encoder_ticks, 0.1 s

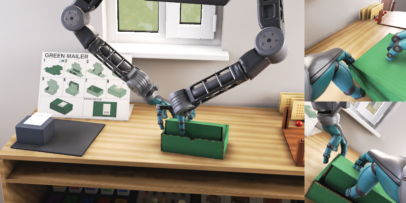R joints -38 18 -79 76 85 78 -59, -73 -18 108, 28 1 -96, 96 6 28, 61, tips 15 8 124, 23 83 125, 6 84 125, -10 42 60. L joints -19 43 -77 97 -56 -27 111, 3 69 61, -28 -34 -90, -92 37 15, 73, tips 15 -3 124, 24 -91 126, 6 -90 125, -10 -41 66. Torso joints 694. Base. Camera -1631 -410 867, 88 30 -38, 32 -95 1
1621,2249,1149,2908,3014,2932,1373,61,15,8,124,23,83,125,6,84,125,-10,42,60,1833,2538,1173,3156,1416,1744,3308,73,15,-3,124,24,-91,126,6,-90,125,-10,-41,66,694,0,0,2048

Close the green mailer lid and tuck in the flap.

1606,2251,1154,2911,3030,2921,1369,53,15,15,124,23,81,125,6,81,125,-10,41,61,1833,2538,1171,3156,1418,1746,3305,70,15,-3,124,23,-86,126,6,-90,125,-10,-41,66,694,0,0,2048
